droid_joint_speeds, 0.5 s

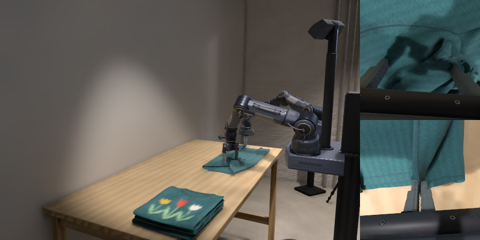R joints 43 63 33 61 -55 61 -90, 563 -447 39, 1 0 -100, 100 0 1, 3. L joints -1 75 28 76 -61 57 35, 531 8 24, 0 0 -100, -37 -93 0, 108. Torso joints 585. Base. Camera -111 1884 604, 47 -87 -16, -88 -48 0

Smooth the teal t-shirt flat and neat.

[0.26, -0.17, -0.01, 0.56, -0.25, -0.84, 0.26, 0.99, 0.00, 0.00, 0.00, 0.00, 0.00, 0.00, 0.00, 0.02, 0.000, 0.000, 0.000, 0.000]
